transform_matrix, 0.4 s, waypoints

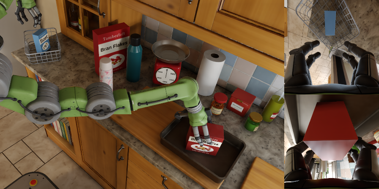R 628 -658 116, 24 -44 -87, 88 47 0, 80, tips 19 -48 146, 18 48 146, -18 48 146, -18 -48 147. L 537 423 227, 0 1 -100, 37 -93 0, 63, tips 18 40 146, 18 -39 146, -18 -39 146, -18 39 146. Camera -56 -811 903, 59 43 -69, 64 -76 7
right matrix: -0.409 0.881 0.237 0.628 0.765 0.473 -0.437 -0.658 -0.498 0.003 -0.867 0.116; gripper: 0.080; thumb: 0.019 -0.048 0.146; index: 0.018 0.048 0.146; middle: -0.018 0.048 0.146; ring: -0.018 -0.048 0.147
left matrix: 0.930 0.369 0.000 0.537 0.368 -0.930 0.005 0.423 0.002 -0.005 -1.000 0.227; gripper: 0.063; thumb: 0.018 0.040 0.146; index: 0.018 -0.039 0.146; middle: -0.018 -0.039 0.146; ring: -0.018 0.039 0.146

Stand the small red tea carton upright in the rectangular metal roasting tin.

right matrix: -0.409 0.881 0.237 0.627 0.765 0.472 -0.438 -0.658 -0.498 0.003 -0.867 0.117; gripper: 0.079; index: 0.018 0.047 0.146; middle: -0.018 0.047 0.146; ring: -0.018 -0.047 0.147
left matrix: 0.930 0.368 0.000 0.537 0.368 -0.930 0.004 0.423 0.002 -0.003 -1.000 0.227; index: 0.018 -0.040 0.146; middle: -0.018 -0.040 0.146; ring: -0.018 0.040 0.146
